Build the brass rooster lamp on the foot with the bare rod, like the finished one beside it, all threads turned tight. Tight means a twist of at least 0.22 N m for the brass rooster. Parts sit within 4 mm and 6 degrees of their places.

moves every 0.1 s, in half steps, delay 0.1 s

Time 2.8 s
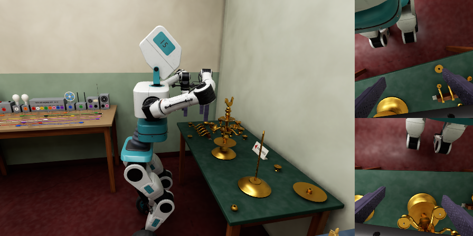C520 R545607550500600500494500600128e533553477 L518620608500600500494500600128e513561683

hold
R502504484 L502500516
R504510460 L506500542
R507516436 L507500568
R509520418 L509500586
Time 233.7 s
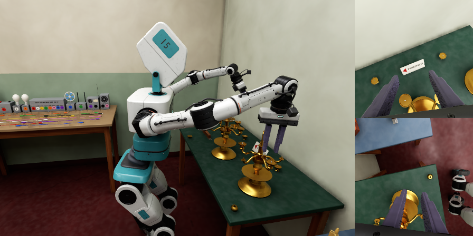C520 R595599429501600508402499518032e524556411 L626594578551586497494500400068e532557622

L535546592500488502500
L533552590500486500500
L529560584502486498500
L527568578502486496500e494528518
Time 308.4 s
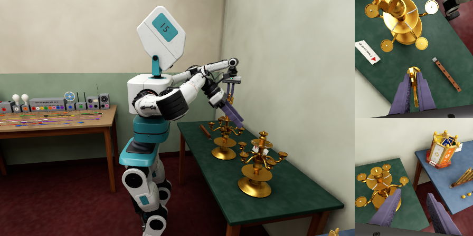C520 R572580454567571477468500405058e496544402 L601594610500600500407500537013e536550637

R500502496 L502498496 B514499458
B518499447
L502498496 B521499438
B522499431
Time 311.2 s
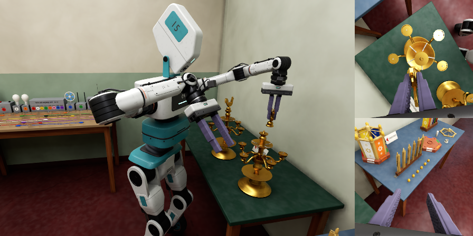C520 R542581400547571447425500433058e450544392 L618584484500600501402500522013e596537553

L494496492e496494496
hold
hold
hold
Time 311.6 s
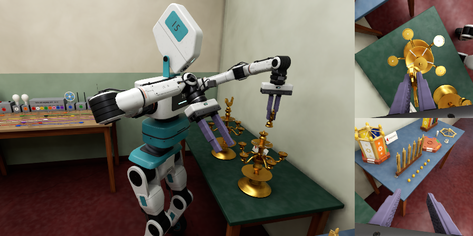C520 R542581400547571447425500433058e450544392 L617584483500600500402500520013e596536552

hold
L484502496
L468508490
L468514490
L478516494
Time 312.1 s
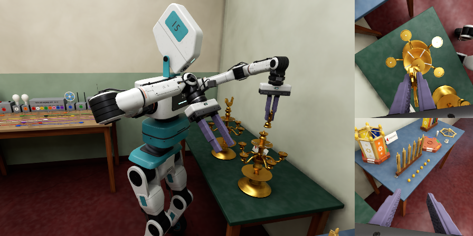C520 R542581400547571447425500433058e450544392 L613586482501600500402500520013e596536552

L490516496
L498514498
L500514500
L500514502
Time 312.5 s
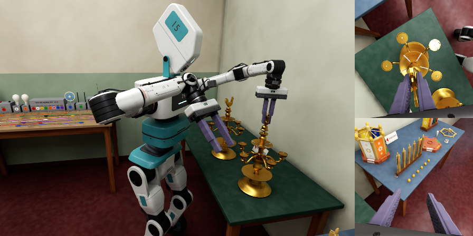C520 R542581400547571447425500433058e450544392 L611589481500600500402500520013e597538553

L500514500
L500512500
L500506500
L500504500
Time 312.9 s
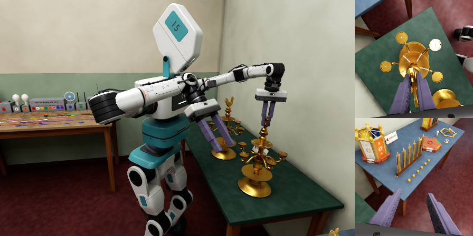C520 R542581400547571447425500433058e450544392 L611592481500600500402500520013e597539553

hold
hold
L500504500500546500500
L500504500500592500500e502508502
L500504500500610500500
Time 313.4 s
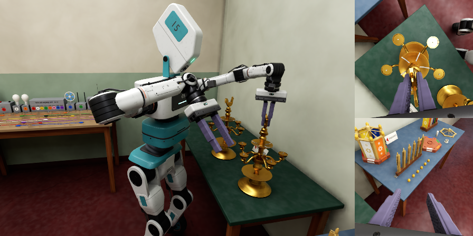C520 R542581400547571447425500433058e450544392 L611592481500600500414500551013e597540553

L500504500500606500500
L502504500500582500500
L502504500500554502500
L502504500500540502500e500500502
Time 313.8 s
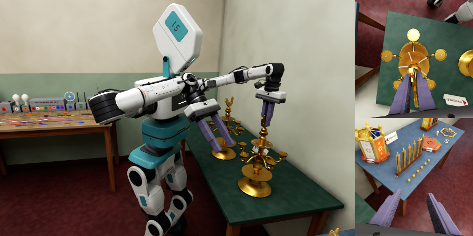C520 R542581400547571447425500433058e450544392 L611592481500600500458500591013e598542553

L502504500500538502500
L502504498500538502500
L502504498500542502500
L502504498500568502500
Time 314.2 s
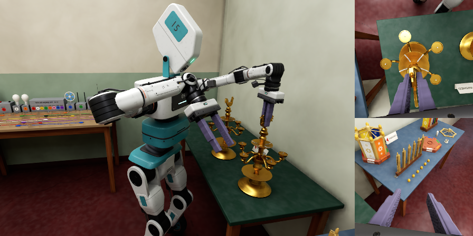C520 R542581400547571447425500433058e450544392 L611592481500600500486500599013e598542553

L502504498500590502500
L502504498500578502500e500502500
L502504498500554502500
L502504498500540502500
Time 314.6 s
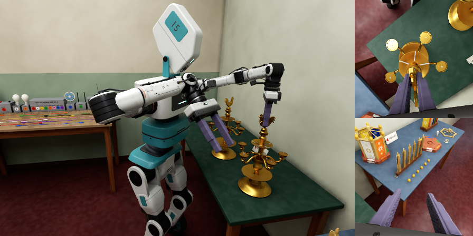C520 R542581400547571447425500433058e450544392 L611592481501600500539500592013e598543553

L502504498500538502500
L502504498500538502500
L502504498500542502500
L502504498500568502500
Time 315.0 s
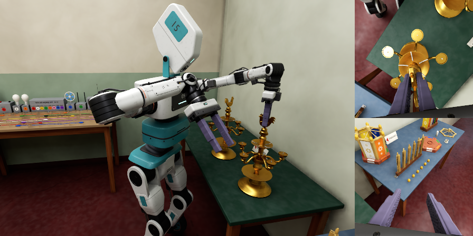C520 R542581400547571447425500433058e450544392 L611592481500600500563500577013e599544553

L502504498500596500500
L502504496500610500500e500502498
L500504496500612500500
L500504496500612500500
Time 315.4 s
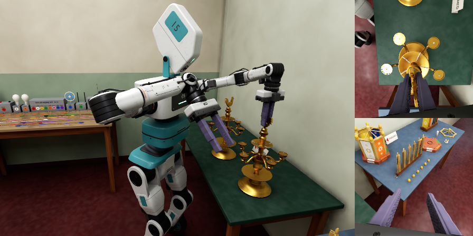C520 R542581400547571447425500433058e450544392 L611592482500600500599500512013e599545553

L500504496500612500500e500502498
L500504496500612500500e498490500
L500504496500606500500
L500504496500582500500
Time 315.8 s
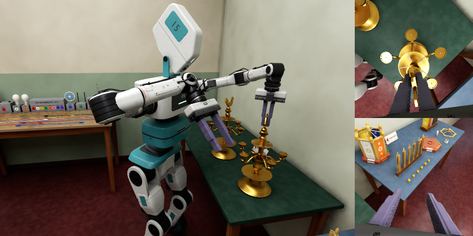C520 R542580400547571447425500433058e450544392 L612592481500600500577500436013e599545553

L498504496500554500500e500500498
L498502498500542500500
L498502498500538500500
L498502498500538500500
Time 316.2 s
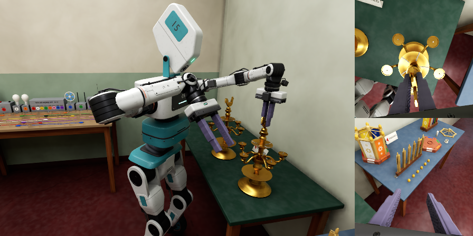C520 R542581400547571447425500433058e450544392 L612592481500600500551500414013e599545553

L498502498500544500500
L498502498500568500500
L498502498500590500500e500504498
L498502498500578500500
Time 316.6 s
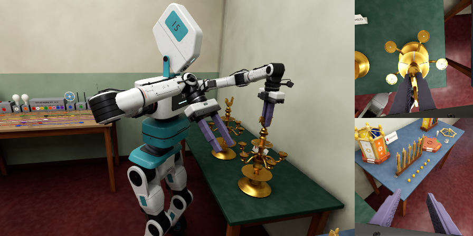C520 R542581400547571447425500433058e450544392 L612592481500600500505500400013e599546552

L500498500500462500500
hold
hold
hold
